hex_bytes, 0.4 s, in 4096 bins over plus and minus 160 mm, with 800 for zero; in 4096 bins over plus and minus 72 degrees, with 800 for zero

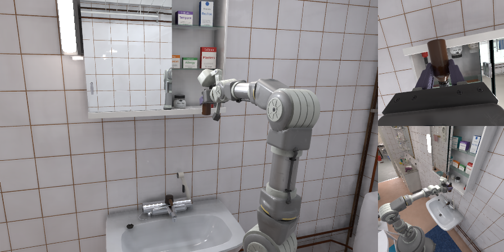R 80 167 1141, -27 31 91, -96 0 -28, 39. Camera 784, 0 24 97, 100 -2 0

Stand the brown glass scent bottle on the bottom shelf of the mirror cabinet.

72980B7FA800800800B14
